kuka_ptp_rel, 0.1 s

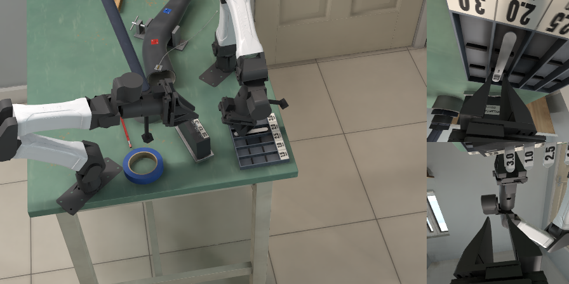R joints 61 -49 154 -6 95 -5, 224 -42 986, 55 82 -17, -84 54 -11, 30. L joints 37 10 117 54 67 -93, 280 101 820, -25 -30 -92, 77 -64 0, 20. Camera 1092 -954 2385, -42 48 -77, 77 64 -2

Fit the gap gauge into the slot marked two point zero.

L: GRIP(11.2)
